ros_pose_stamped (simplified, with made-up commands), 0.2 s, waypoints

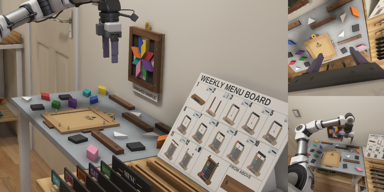R 698 -101 279, 4 0 -100, 6 -100 0, 84. Base. Camera 294 -1666 598, 31 91 -27, 95 -31 4
pose: {position: {x: 0.6978, y: -0.1015, z: 0.2788}, orientation: {x: -0.999, y: -0.030, z: -0.021, w: 0.001}}
gripper: {position: 0.0844}
base: {forward: 0.0000, left: 0.0000, turn_left: 0.000}

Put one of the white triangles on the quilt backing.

pose: {position: {x: 0.7449, y: -0.0538, z: 0.2788}, orientation: {x: -0.999, y: -0.034, z: -0.025, w: 0.004}}
gripper: {position: 0.0750}
base: {forward: -0.0002, left: 0.0002, turn_left: 0.000}
